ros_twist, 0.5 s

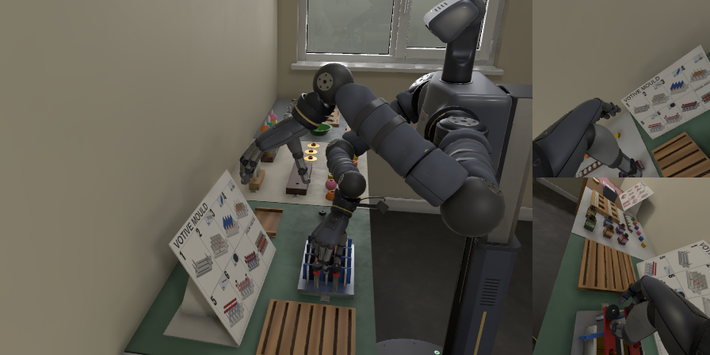R 332 205 91, 0 1 -100, 50 87 1, 20, tips 15 23 124, 15 72 125, 7 44 73, -10 40 66, -21 39 59. L 450 399 426, 0 0 -100, -100 0 0, 96, tips 15 12 123, 21 -106 124, 4 -106 125, -13 -107 122, -28 -104 102. Base. Camera 318 1250 813, 16 -90 -41, -98 -17 -1

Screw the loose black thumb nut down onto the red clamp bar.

right_twist: {linear: {x: -0.014, y: 0.001, z: -0.002}, angular: {x: -0.01, y: 0.01, z: 1.56}}
right_gripper: {position: 0.018}
right_thumb: {thumb_x: 0.000, thumb_y: -0.006, thumb_z: 0.001}
right_index: {index_x: -0.002, index_y: 0.003, index_z: 0.002}
right_middle: {middle_x: 0.000, middle_y: 0.000, middle_z: 0.003}
right_ring: {ring_x: 0.000, ring_y: 0.000, ring_z: 0.000}
right_little: {little_x: 0.001, little_y: -0.001, little_z: 0.002}
left_twist: {linear: {x: 0.000, y: 0.000, z: 0.000}, angular: {x: 0.00, y: 0.00, z: 0.00}}
left_gripper: {position: 0.096}
left_thumb: {thumb_x: 0.000, thumb_y: 0.000, thumb_z: 0.000}
left_index: {index_x: 0.000, index_y: 0.000, index_z: 0.000}
left_middle: {middle_x: 0.000, middle_y: 0.000, middle_z: 0.000}
left_ring: {ring_x: 0.000, ring_y: 0.000, ring_z: 0.000}
left_little: {little_x: 0.000, little_y: 0.000, little_z: 0.000}
cmd_vel: {linear: {x: 0.000, y: 0.000}, angular: {z: 0.000}}
